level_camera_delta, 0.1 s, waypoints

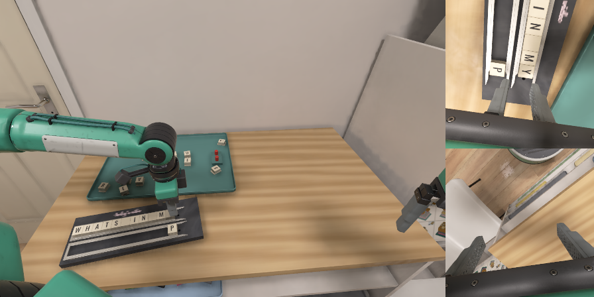R 361 325 187, 0 100 0, -91 0 42, 110. L -135 479 369, 0 100 0, -20 0 98, 32. Base. Head 25 38. Camera 556, 0 61 79, 100 0 0

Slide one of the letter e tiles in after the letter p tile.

R500500501 L500500561500497500500 B500500500 E499500
